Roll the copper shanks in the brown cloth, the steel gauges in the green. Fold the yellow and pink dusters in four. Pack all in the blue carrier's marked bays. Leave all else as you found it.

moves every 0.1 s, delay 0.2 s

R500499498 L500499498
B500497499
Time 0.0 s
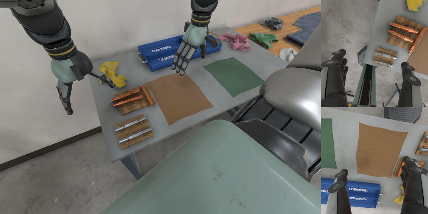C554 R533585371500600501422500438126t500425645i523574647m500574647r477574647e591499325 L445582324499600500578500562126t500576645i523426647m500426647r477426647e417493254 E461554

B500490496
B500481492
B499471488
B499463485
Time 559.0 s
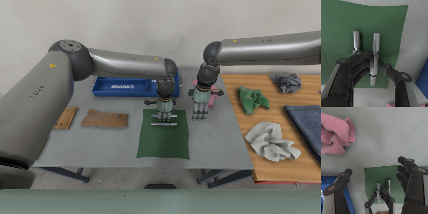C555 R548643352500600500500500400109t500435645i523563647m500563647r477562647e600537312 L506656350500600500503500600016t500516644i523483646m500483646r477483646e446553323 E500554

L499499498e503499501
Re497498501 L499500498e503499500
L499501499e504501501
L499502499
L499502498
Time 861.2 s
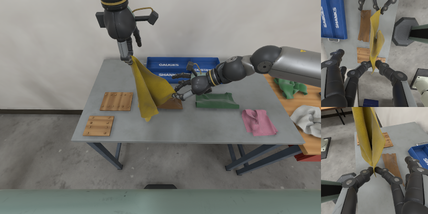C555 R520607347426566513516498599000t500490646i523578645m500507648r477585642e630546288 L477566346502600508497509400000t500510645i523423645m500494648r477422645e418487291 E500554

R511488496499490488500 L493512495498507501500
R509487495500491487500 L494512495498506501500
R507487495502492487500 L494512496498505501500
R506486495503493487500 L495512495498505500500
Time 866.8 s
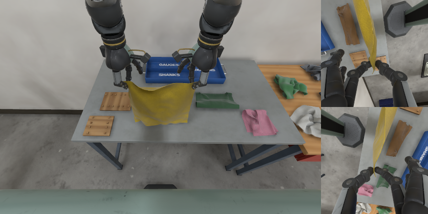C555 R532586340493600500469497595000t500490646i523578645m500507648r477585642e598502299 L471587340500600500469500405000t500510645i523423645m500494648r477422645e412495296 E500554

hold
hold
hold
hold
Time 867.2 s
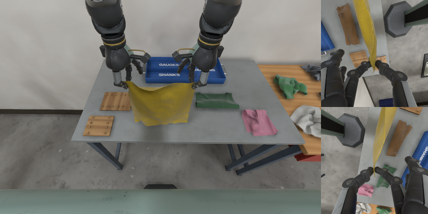C555 R532586340493600500469497595000t500490646i523578645m500507648r477585642e598502299 L471587340500600500469500405000t500510645i523423645m500494648r477422645e412495296 E500554

hold
hold
hold
hold
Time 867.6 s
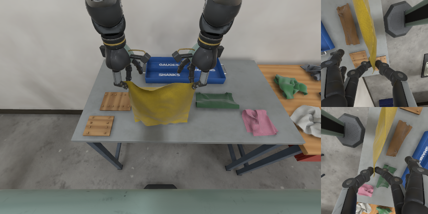C555 R532586340493600500469497595000t500490646i523578645m500507648r477585642e598502299 L471587340500600500469500405000t500510645i523423645m500494648r477422645e412495296 E500554

hold
hold
hold
hold
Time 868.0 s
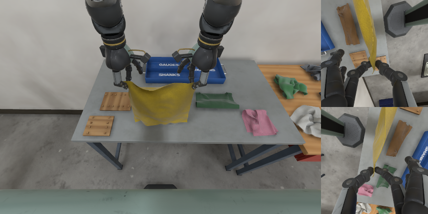C555 R532586340493600500469497595000t500490646i523578645m500507648r477585642e598502299 L471587340500600500469500405000t500510645i523423645m500494648r477422645e412495296 E500554

hold
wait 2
R500500495500499500500 L500499494500501500500
R500500490499497499500e497494497 L499500489499502499500
R501500483498496498500e496488494 L499500483498503499500
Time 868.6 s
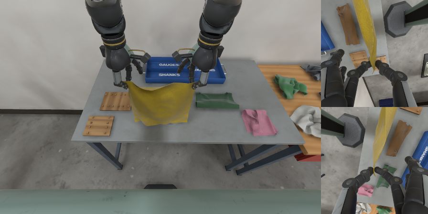C555 R532586339493600500469497595000t500490646i523578645m500507648r477585642e598502299 L471587339500600500469500405000t500510645i523423645m500494648r477422645e412495296 E500554

R500500476498496498500e497490494 L499500477498504500500
R501501473497495497500 L499501473497505500500
R502502471497495497500 L499502471497505500500
R501502473497495498500 L499501473497505500500
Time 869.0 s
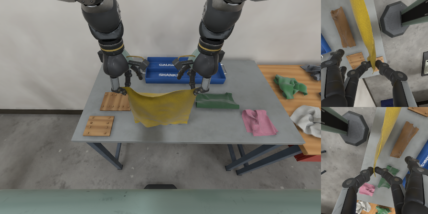C555 R532587332496600497463501593000t500490646i523578645m500507648r477585642e598499296 L471587332500600498464498407000t500510645i523423645m500494648r477422645e409495295 E500554

R501503474497496498500 L500502474497504500500e494499495
R501504474496498498500 L500503474496502500500
R501505475496499499500 L500504474496501500500
R501506476496500500500e504502500 L500507476496501499500
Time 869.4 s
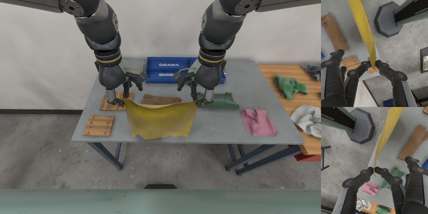C555 R532588320500600493457506590000t500490646i523578645m500507648r477585642e599498295 L470588320500600493458494409000t500510645i523423645m500494648r477422645e406495293 E500554

R501508477496500500500 L500509477496500499500
R501510482 L499510482497500500500
R500512488498500500500 L499512488498500500500
R501516492 L500516492
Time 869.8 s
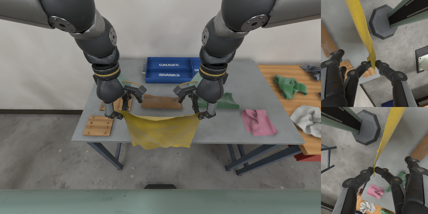C555 R533592310500599487457512590000t500490646i523578645m500507648r477585642e600499295 L470592310500599488458489410000t500510645i523423645m500494648r477422645e403497293 E500554

R501520495 L500519495
R500521497 L499521497e504508509
R500521498 L499522498
R500520502501500501500 L500520502
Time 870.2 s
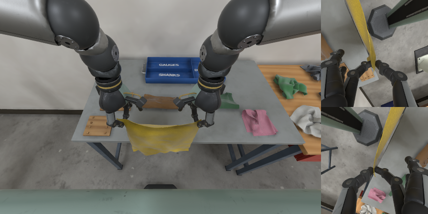C555 R533600308500599486457513589000t500490646i523578645m500507648r477585642e601503298 L470600307500599486458488410000t500510645i523423645m500494648r477422645e402500296 E500554

R500518506502500501500 L500519506501500500500
R500517511502500500500 L500517511503500500500
R500517514503500500500 L500516514503500500500
R500515516503500500500 L500515517503500500500
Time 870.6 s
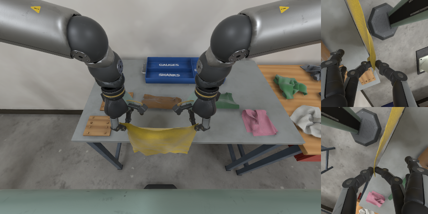C555 R533609310500599487457512590000t500490646i523578645m500507648r477585642e600509302 L470609310500599487458488410000t500510645i523423645m500494648r477422645e404505300 E500554

R500513517503500500500 L500514517503500500500
R499511517503500500500 L500511517503500500500e506505506
R499510516503500500500 L500510516503500500500e506504505
R500509517504500500500 L500509517504500500500e506504505
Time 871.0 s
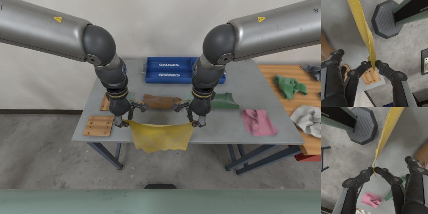C555 R533615317500600491457508590000t500490646i523578645m500507648r477585642e598513305 L470616317500600491458492410000t500510645i523423645m500494648r477422645e406509304 E500554

R500508518504500500500 L500508518504500500500e504506506
R500507519504500500500 L500507519504500500500e502512508
R499507520 L500507519503500500500e499517509
R499507520503500501500 L499507520503500500500
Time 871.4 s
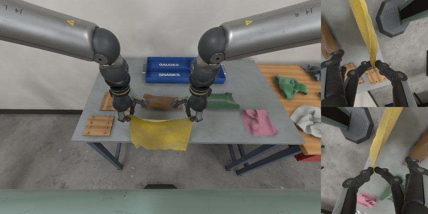C555 R533619326500600496457504590000t500490646i523578645m500507648r477585642e596515308 L470619326500600496458496409000t500510645i523423645m500494648r477422645e409510306 E500554

R500506520 L499507520503500500500
R500506519502500500500 L500506520
R500506519 L501506519
R499506520 L500507519
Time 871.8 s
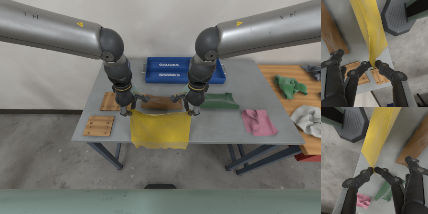C555 R533623335500600499457501590000t500490646i523578645m500507648r477585642e595517309 L470623335500600500458500409000t500510645i523423645m500494648r477422645e409516309 E500554

R499506519 L499507520
R500506519 L500505520501500500500
R500506520501500500500 L500505519
R500506519e489504506 L500505519e512504506
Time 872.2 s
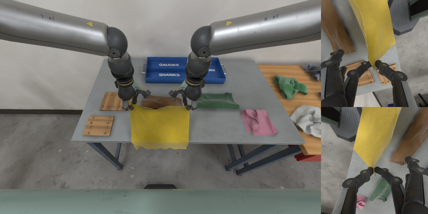C555 R533626344500600499457501590000t500490646i523578645m500507648r477585642e591520312 L470626344500600499458500409000t500510645i523423645m500494648r477422645e412519311 E500554

R499505519 L500506520
R499505521 L501506521e509511507
R500506522 L500506521e507518508
R500505520 L500505520
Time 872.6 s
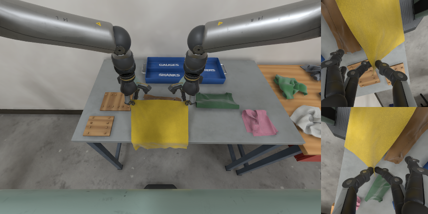C555 R532629353500600500457500590000t500490646i523578645m500507648r477585642e587522314 L470629353500600500458500409000t500510645i523423645m500494648r477422645e416521314 E500554

R499504517 L499504517
R500502509 L500502509501500500500
hold
R500499498
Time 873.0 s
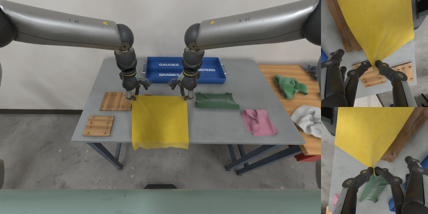C555 R532631362500600500457500590000t500490646i523578645m500507648r477585642e582525316 L470631362500600500458500409000t500510645i523423645m500494648r477422645e420526316 E500554

hold
hold
L500500500
hold
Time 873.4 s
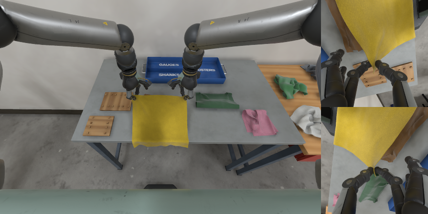C555 R532631362500600500457500590000t500490646i523578645m500507648r477585642e582525317 L470631362500600500458501409000t500510645i523423645m500494648r477422645e420526317 E500554

R501499499 L500499499
R501499499
R501499499
hold
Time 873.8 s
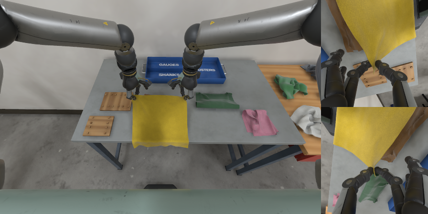C555 R532631362500600500457500590000t500490646i523578645m500507648r477585642e582525317 L470631362500600500458500409000t500510645i523423645m500494648r477422645e420526317 E500554

hold
hold
hold
hold
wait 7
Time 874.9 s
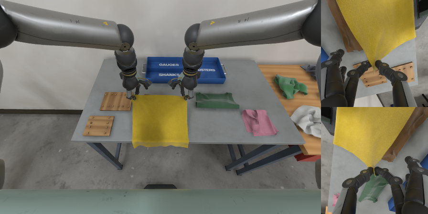C555 R533631362500600500457500590000t500490646i523578645m500507648r477585642e582525317 L470631362500600500458501409000t500510645i523423645m500494648r477422645e420526317 E500554

hold
hold
hold
hold
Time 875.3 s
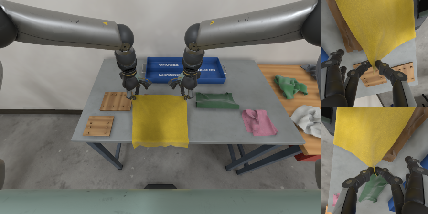C555 R533631362500600500457500590000t500490646i523578645m500507648r477585642e582525317 L470631362500600500458501409000t500510645i523423645m500494648r477422645e420526317 E500554

hold
hold
hold
hold
hold
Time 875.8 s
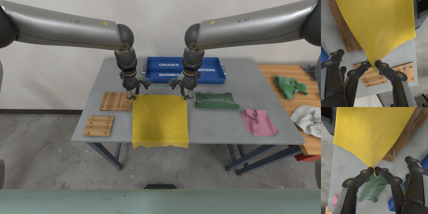C555 R533631362500600500457500590000t500490646i523578645m500507648r477585642e582525317 L470631362500600500458501409000t500510645i523423645m500494648r477422645e420526317 E500554

hold
hold
hold
hold
hold
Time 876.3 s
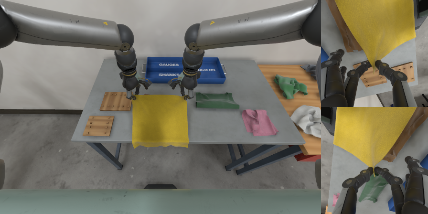C555 R533631362500600500457500590000t500490646i523578645m500507648r477585642e582525317 L470631362500600500458501409000t500510645i523423645m500494648r477422645e420526317 E500554

hold
hold
hold
hold
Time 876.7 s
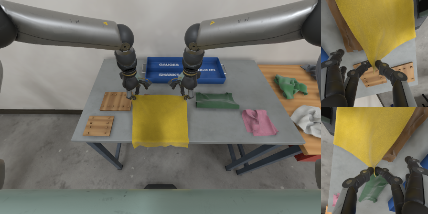C555 R533631362500600500457500590000t500490646i523578645m500507648r477585642e582525317 L470631362500600500458501409000t500510645i523423645m500494648r477422645e420526317 E500554

hold
hold
hold
hold
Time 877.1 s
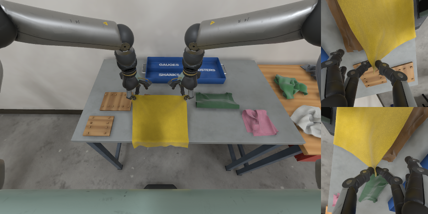C555 R533631362500600500457500590000t500490646i523578645m500507648r477585642e582525317 L470631362500600500458501409000t500510645i523423645m500494648r477422645e420526317 E500554

hold
hold
hold
hold
hold
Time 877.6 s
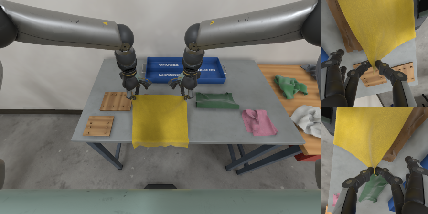C555 R533631362500600500457500590000t500490646i523578645m500507648r477585642e582525317 L470631362500600500458501409000t500510645i523423645m500494648r477422645e420526317 E500554

hold
hold
hold
hold
